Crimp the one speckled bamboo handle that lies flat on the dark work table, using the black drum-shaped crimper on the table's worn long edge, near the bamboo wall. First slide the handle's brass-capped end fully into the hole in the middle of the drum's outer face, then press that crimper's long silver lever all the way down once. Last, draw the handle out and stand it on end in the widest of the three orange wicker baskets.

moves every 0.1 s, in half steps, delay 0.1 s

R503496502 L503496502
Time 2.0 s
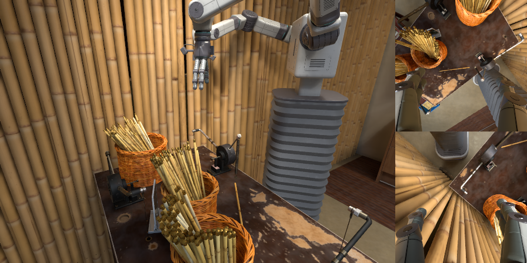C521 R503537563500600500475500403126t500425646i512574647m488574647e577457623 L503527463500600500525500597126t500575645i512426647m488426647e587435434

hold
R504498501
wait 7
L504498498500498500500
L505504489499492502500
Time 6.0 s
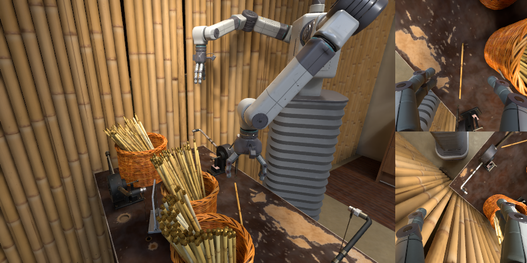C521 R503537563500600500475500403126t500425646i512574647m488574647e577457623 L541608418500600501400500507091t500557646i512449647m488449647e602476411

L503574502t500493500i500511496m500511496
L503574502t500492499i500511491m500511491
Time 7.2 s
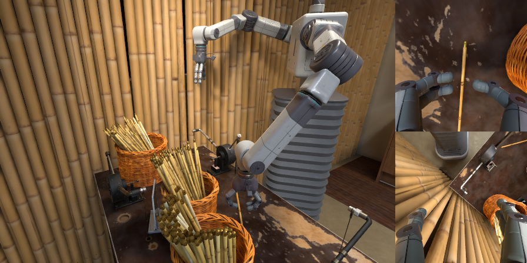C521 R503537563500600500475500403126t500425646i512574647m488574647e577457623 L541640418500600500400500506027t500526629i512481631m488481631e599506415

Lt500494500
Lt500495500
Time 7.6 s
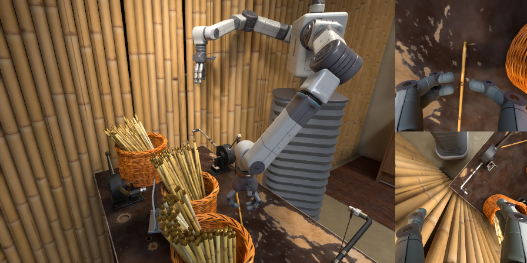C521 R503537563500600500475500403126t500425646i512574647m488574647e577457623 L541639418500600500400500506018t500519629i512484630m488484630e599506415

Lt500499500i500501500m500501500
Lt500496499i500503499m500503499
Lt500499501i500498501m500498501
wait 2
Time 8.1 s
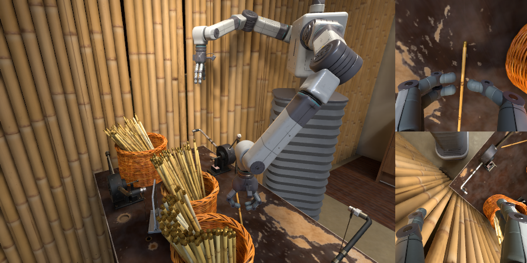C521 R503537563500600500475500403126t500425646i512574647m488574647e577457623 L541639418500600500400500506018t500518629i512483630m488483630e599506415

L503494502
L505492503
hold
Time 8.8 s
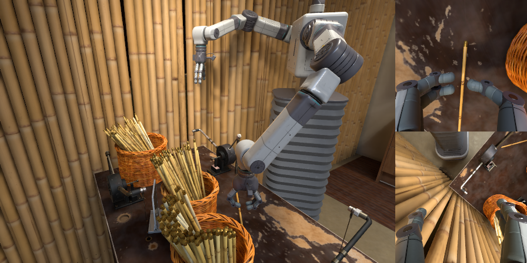C521 R503537563500600500475500403126t500425646i512574647m488574647e577457623 L541640418500600500400500506019t500519629i512482630m488482630e599506415

L499534502
L498546503500502500500
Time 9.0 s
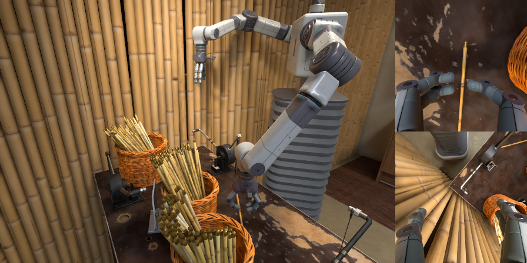C521 R503537563500600500475500403126t500425646i512574647m488574647e577457623 L541643418500600500400500506019t500519629i512482630m488482630e599510417

L499542502
L499530502
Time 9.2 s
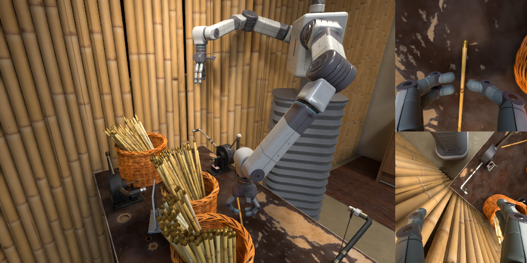C521 R503537563500600500475500403126t500425646i512574647m488574647e577457623 L540649418500600500400500507019t500519629i512482630m488482630e598515419

L502520501
L503516502
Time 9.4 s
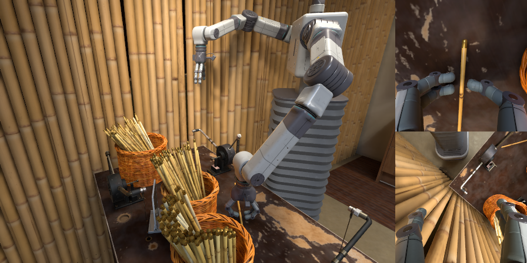C521 R503537563500600500475500403126t500425646i512574647m488574647e577457623 L540651418500600500400500507019t500519629i512482630m488482630e598518420

hold
hold
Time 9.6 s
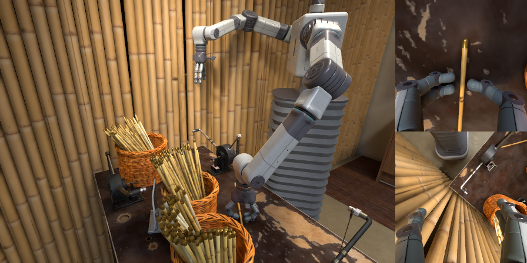C521 R503537563500600500475500403126t500425646i512574647m488574647e577457623 L540652418500600500400500507019t500518629i512482630m488482630e598519421

Lt500495500i500505500m500505500
hold
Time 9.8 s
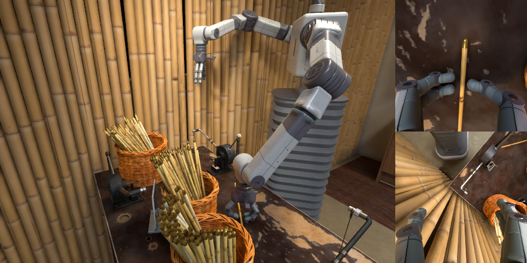C521 R503537563500600500475500403126t500425646i512574647m488574647e577457623 L540652418500600500400500507018t500518629i512483630m488483630e598519421

hold
L502498501t500497500i500505500m500505500
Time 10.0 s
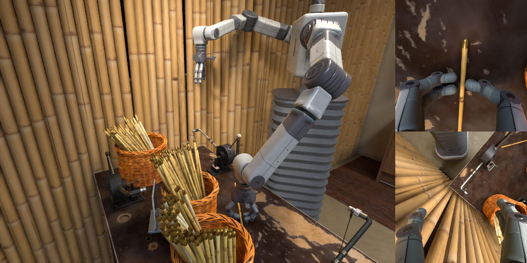C521 R503537563500600500475500403126t500425646i512574647m488574647e577457623 L540652418500600500400500507010t500514629i512487630m488487630e598519421

Lt500497500
Li500504500m500504500
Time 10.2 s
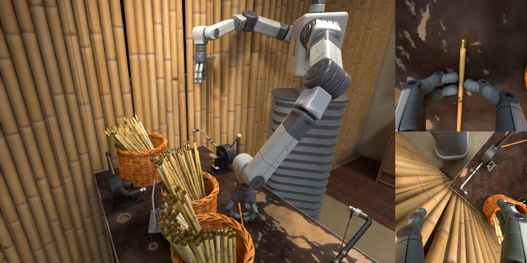C521 R503537563500600500475500403126t500425646i512574647m488574647e577457623 L540652418500600500400500507006t500512629i512489630m488489630e598519421

Lt500497500i500504500m500504500
Lt500501500i500500501m500500501
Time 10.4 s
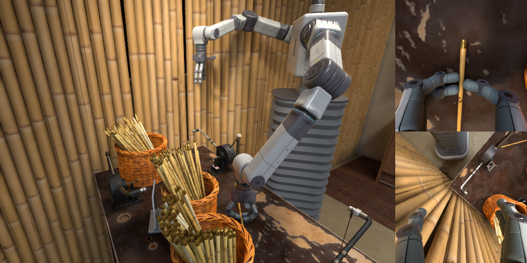C521 R503537563500600500475500403126t500425646i512574647m488574647e577457623 L540652418500600500400500507004t500512629i512490630m488490630e598519421

Lt500494496i500505497m500505497
Lt500487491i500510494m500510494
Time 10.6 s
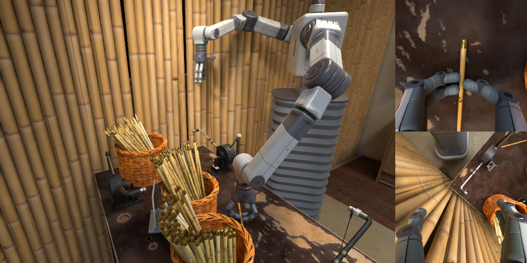C521 R503537563500600500475500403126t500425646i512574647m488574647e577457623 L540652418500600500400500507004t500512629i512491630m488491630e598519421

Lt500482487i500514491m500514491
Lt500485489i500513492m500513492
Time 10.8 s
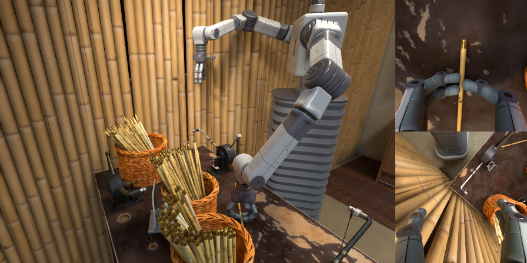C521 R503537563500600500475500403126t500425646i512574647m488574647e577457623 L540652418500600500400500507001t500510628i512492629m488492629e598519421

Lt500483489i500514492m500514492
Lt500483488m500515491
Li500515491
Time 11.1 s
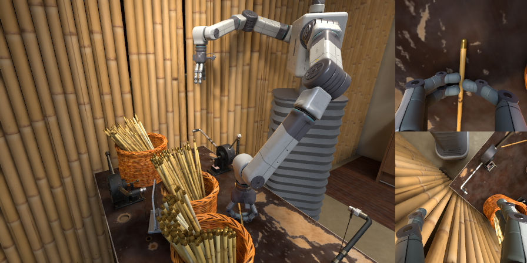C521 R503537563500600500475500403126t500425646i512574647m488574647e577457623 L540652418500600500400500507001t500510628i512492630m488492630e598519421

hold
hold
R505516486499488504500t500505500i500495500m500495500 L503490502
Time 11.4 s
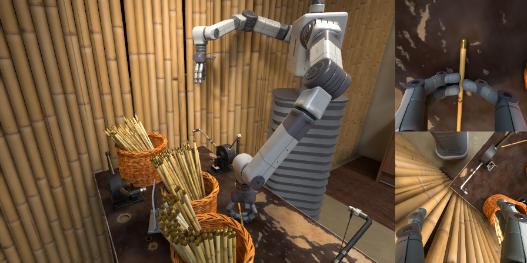C521 R503537563500600500475500403126t500425646i512574647m488574647e577457623 L540652418500600500400500507001t500510628i512492630m488492630e598519421

R506536475500476507500t500511500i500489500m500489500 L503480502
R508550479503468507500t500511500i500489500m500489500 L502470501
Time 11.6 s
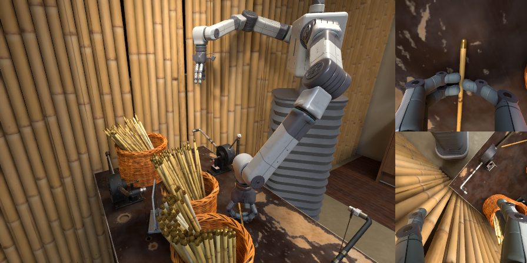C521 R503540561498600500481500402125t500428646i512571647m488571647e576459622 L540652418500600500400500507001t500510628i512492630m488492630e598518420

R506552495505466503500t500510499i500489499m500489499 L507466505
R507556500506466502500t500507500i500489500m500489500e495528487 L524466525500508500500
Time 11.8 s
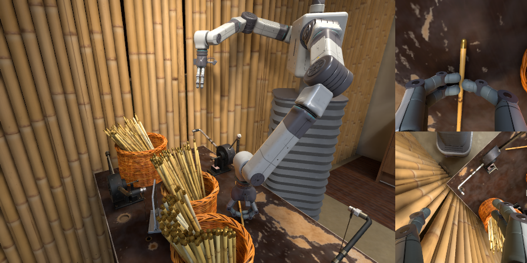C521 R504546559496600501493501400109t500436646i512562647m488562647e575462621 L540649418500600500400500507001t500510628i512492630m488492630e598514419

R506556502505464503500t500506500i500489500m500489500e494524484 L544466546500514500500
R507556500507464505500t500506500i500488500m500488500 L558468568500520500500
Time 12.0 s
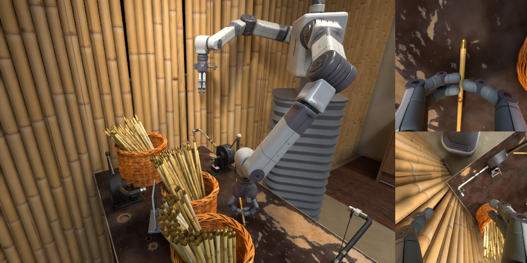C521 R504554559495600503509504400096t500441646i512554647m488554647e575464620 L545645423500600500401500512001t500510628i512492630m488492630e599509416

R508556499507464505500t500506500i500489500m500489500 L563472584500522500500
R508556499505464503500t500507500i500489500m500489500 L561478594500522500500
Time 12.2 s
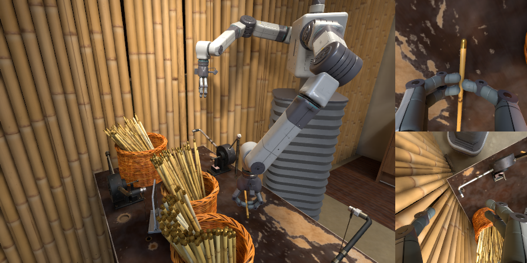C521 R505560559493600505523506403085t500445646i512547647m488547647e574468619 L551642431500600500402500521001t500510628i512492630m488492630e600504414

R507556497505464503500t500508500i500488500m500488500 L554480597500522500500
R507558497505464503500t500509500i500488500m500488500 L551480602501520498500
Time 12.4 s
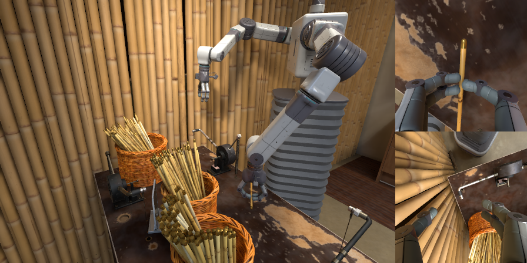C521 R505564559492600505532508406078t500448646i512543647m488543647e574471619 L556641439499600500404499526001t500510628i512492630m488492630e600502414

R506558495505464503500t500509500i500488500m500488500 L545482606501518498500
R507556497507464505500t500509500i500488500m500488500e495550494 L539482608500514500500
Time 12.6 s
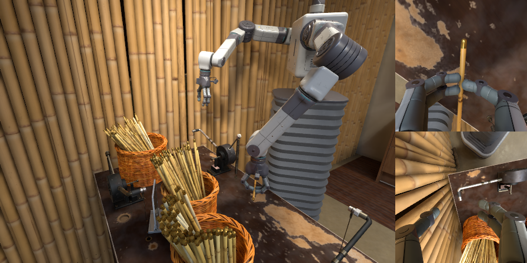C521 R505571558490599506544510411065t500453646i512535647m488535647e573475618 L561639450500600500406500533001t500510628i512492630m488492630e599502414

R507554500507466505500t500509500i500488500m500488500 L533482606498512499500
R508558503506464502500t500511500i500487500m500487500e500554500 L531484612500512497500
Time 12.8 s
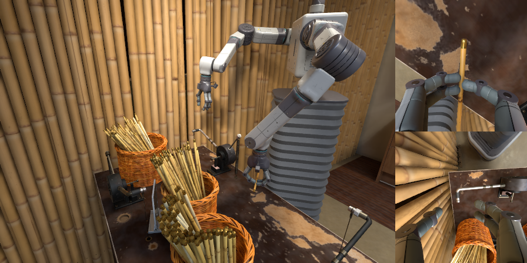C521 R506579558488599508558513420050t500460646i512527647m488527647e573480618 L565637464500600500408500539001t500510628i512492630m488492630e599505415

R506556502506464502500t500512500i500488500m500488500e501556498 L524486612500510500500
R506556502505464503500t500512500i500494500m500494500e501550496 L516486612500508500500
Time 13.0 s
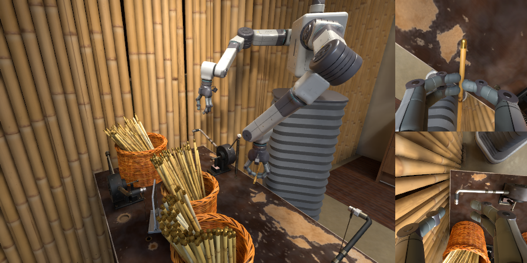C521 R506584558487599508566515426039t500465646i512521647m488521647e573486618 L567636473500600500409500542001t500510628i512492630m488492630e598510417

R507556500507464505500t500513500i500495500m500495500e503548495 L514486612500508500500
R507556500507464505500t500513500e505554496 L508488613500510500500
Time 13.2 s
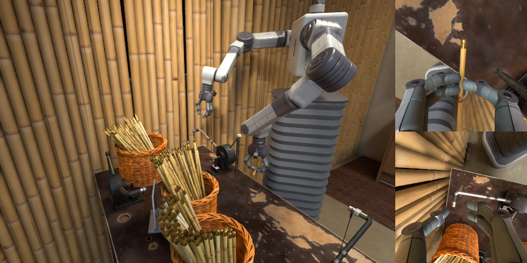C521 R506592558484598508577518439025t500474646i512517647m488517647e573491618 L569634488500600500411500545001t500510628i512492630m488492630e596516420

R507556500505466503500t500504499i500495499m500495499 L500490610500514500500
R506550499505468503500t500513495i500489496m500489496e507544490 L491488614500520500500
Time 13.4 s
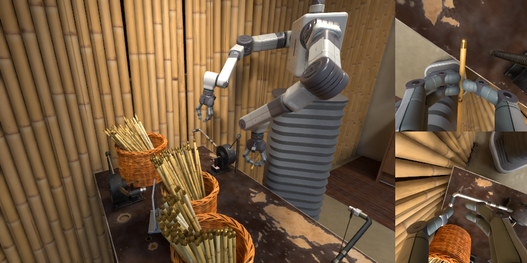C521 R507596558482598508582519447018t500480646i512515647m488515647e574496618 L569634496500600500412500548001t500510628i512492630m488492630e595524425

R507546497505470503500t500502499i500499499m500499499e509546494 L485488612500526500500
R506532499503478502500t500509497i500496498m500496498e508536496 L476490596500532500500
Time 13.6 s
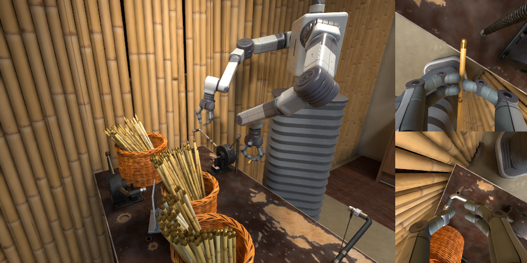C521 R507603557480598508589521460006t500486643i512509645m488509645e575501618 L567632511500600500418500557001t500510628i512492630m488492630e591531431

R503518502502488501500t500497502i500502502m500502502 L472492578500536500500
R502504501t500501502i500499502m500499502 L471492558500536500500
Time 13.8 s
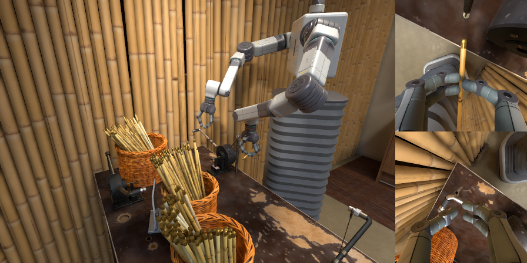C521 R507605557480598508591522464005t500487643i512510645m488510645e575503617 L565632518500600500424500565001t500510628i512492630m488492630e588535437

Rt500500502i500499501m500499501 L473494542500534500500
Rt500503501i500496500m500496500 L478496524500524500500
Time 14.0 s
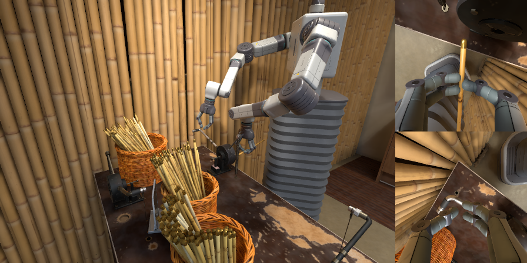C521 R507606557479598508591522465007t500486645i512510647m488510647e575503617 L561632523500600500433501574001t500510628i512492630m488492630e585537441

Rt500504500i500495500m500495500 L486498512500514500500
Rt500505500 L497498505502506501500
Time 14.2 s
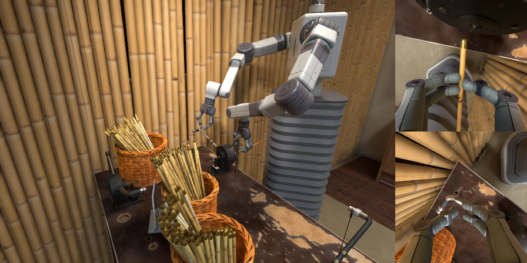C521 R507606557479598508591522465003t500488645i512508646m488508646e575503617 L559632525500600499439501580001t500510628i512492630m488492630e584538443

Rt500505500i500497500m500497500
Rt500505500i500498500m500498500
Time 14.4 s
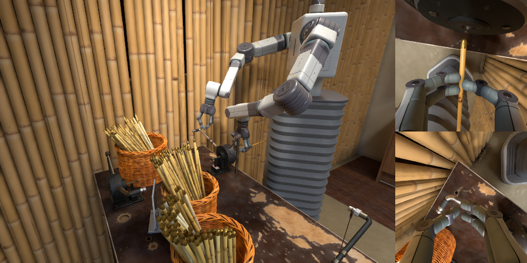C521 R507606557479598508591522465000t500491645i512506647m488506647e575503617 L559632526500600500441500581001t500510628i512492630m488492630e584537442

Rt500505498i500495498m500495498
Rt500516491i500486493m500486493
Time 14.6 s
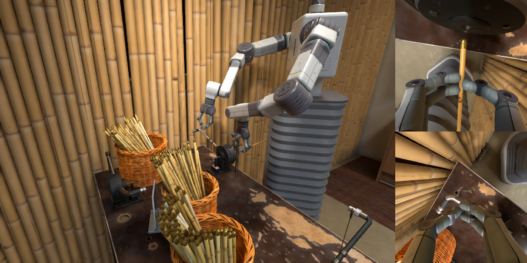C521 R507606557479598508591522465000t500494645i512504647m488504647e575503617 L559632526500600500441500580001t500510628i512492630m488492630e584537442

Rt500525483i500478488m500478488
Rt500520488i500484491m500484491
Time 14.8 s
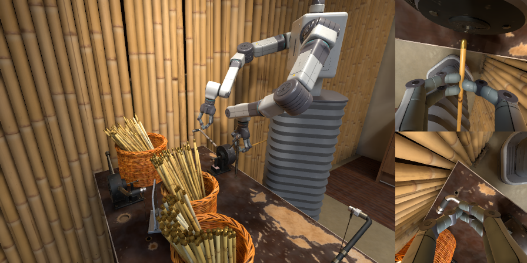C521 R507606557479598508591522465000t500496644i512502645m488502645e575503617 L559632526500600500441500580001t500510628i512492630m488492630e584537442

Rt500513493i500490495m500490495
Rt500505497i500496498m500496498
Rt500499500i500501500m500501500
Rt500498501i500502501m500502501
hold
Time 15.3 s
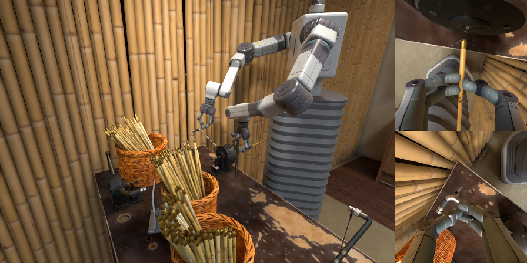C521 R507606557479598508591522465000t500494644i512503646m488503646e575503617 L559632526500600500441500580001t500510628i512492630m488492630e584537442

R503496502t500499500
R505494503
hold
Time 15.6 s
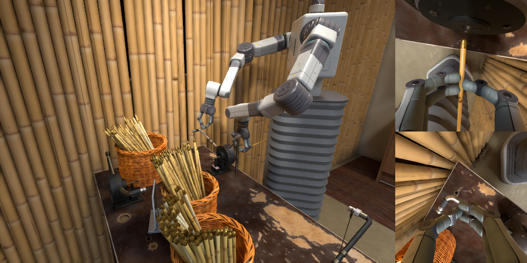C521 R507606557479598508591522465000t500494644i512503646m488503646e575503618 L559632526500600500441500580001t500510628i512492630m488492630e584537442

hold
hold
L494496498498504499500
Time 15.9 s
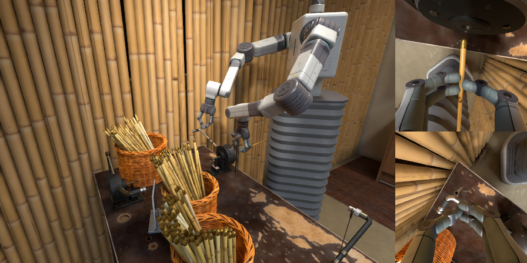C521 R507606557479598508591522465000t500494644i512503646m488503646e575503618 L559632526500600500441500580001t500510628i512492630m488492630e584537442

L487496494498506499500
Rt500501500 L482496487500508500500
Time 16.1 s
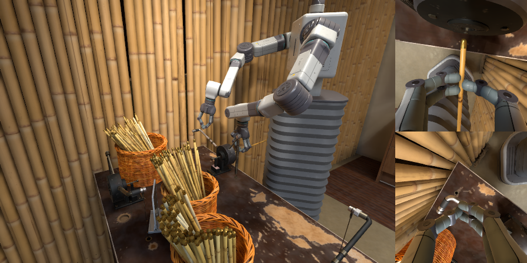C521 R507606557479598508591522465000t500494644i512503646m488503646e575503618 L557632525501600500443501582001t500510628i512492630m488492630e583537443

L482496485502510501500
L483496483500510500500
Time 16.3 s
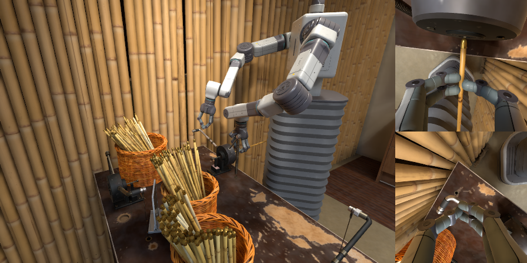C521 R507606557479598508591522465000t500494644i512503646m488503646e575503618 L555631523500600500445500584001t500510628i512492630m488492630e583536442

Ri500499500m500499500 L484498484499510502500
L485498487
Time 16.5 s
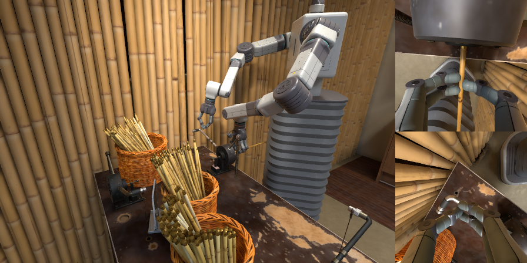C521 R507606557479598508591522465000t500494644i512503646m488503646e575503618 L553632521500600500449500586001t500510628i512492630m488492630e583535441

L485498490500504500500
L487496491
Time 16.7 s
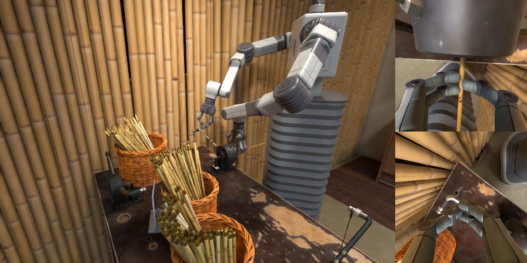C521 R507606557479598508591522465000t500494644i512502646m488502646e575503618 L551632520500600500450500587001t500510628i512492630m488492630e582534440

L490496493500500500500
L493498495
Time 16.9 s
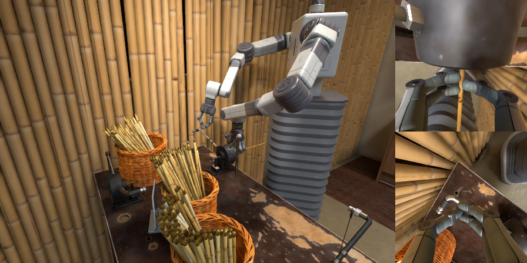C521 R507606557479598508591522465000t500494644i512502646m488502646e575503618 L550631519500600500450500587001t500510628i512492630m488492630e582534440

L498498499
Rt500501500
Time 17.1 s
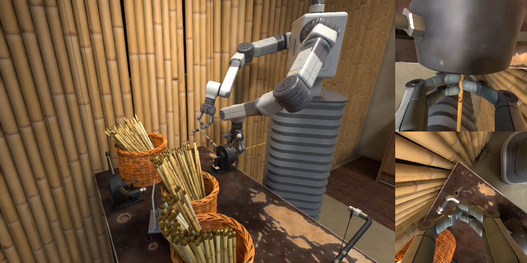C521 R507606557479598508591522465000t500494644i512502646m488502646e575503618 L550632519500600500450500586001t500510628i512492630m488492630e582534440

hold
hold
R500508497
